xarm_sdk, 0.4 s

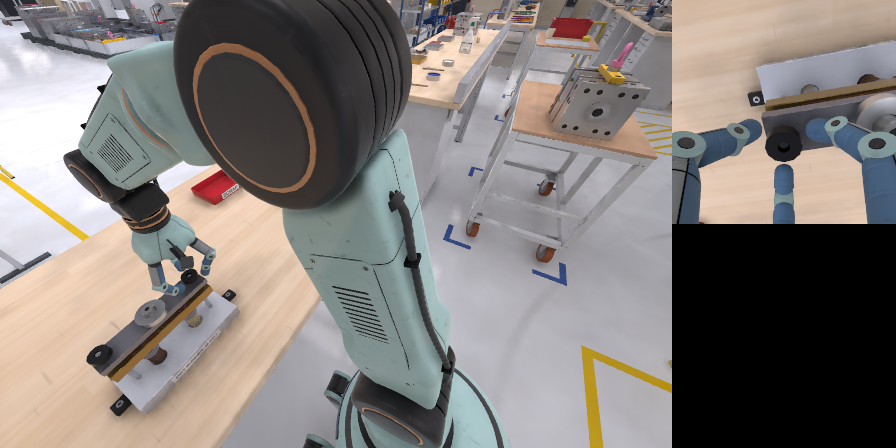R 408 -21 1024, 0 0 -100, 73 68 1, 44, tips 0 -30 146, 26 15 146, -26 15 146. Base. Head -66 45. Camera 9 135 1467, 29 -65 -70, -92 -40 0
arm.set_servo_cartesian([408.0, -21.2, 1024.1, 179.7, 0.0, 133.2])
arm.set_gripper_position(262)
arm.move_thumb(0.0, -29.7, 146.3)
arm.move_index(25.7, 14.9, 146.4)
arm.move_middle(-26.3, 15.1, 146.5)
base.move(0.0, 0.0, 0.0)
head.move(-66.2, 44.5)

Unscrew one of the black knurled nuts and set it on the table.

arm.set_servo_cartesian([407.9, -21.4, 1023.9, 179.8, -0.4, 77.9])
arm.set_gripper_position(266)
arm.move_thumb(0.0, -29.9, 146.3)
arm.move_index(25.4, 15.0, 146.5)
arm.move_middle(-25.9, 15.2, 146.7)
base.move(0.0, 0.1, 0.0)
